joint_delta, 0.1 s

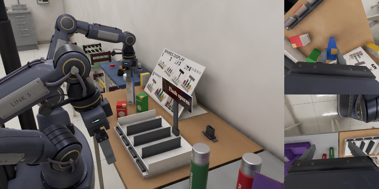R joints -21 -46 -15 111 -33 102 -3, 165 -380 293, 20 0 -98, 0 100 0, 110. L joints 16 25 13 82 -27 73 -35, 496 328 159, 0 0 -100, 62 78 0, 29. Torso joints 465. Base. Camera 64 -886 667, 35 84 -43, 92 -39 -3

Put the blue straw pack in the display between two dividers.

L484484502474508544513497
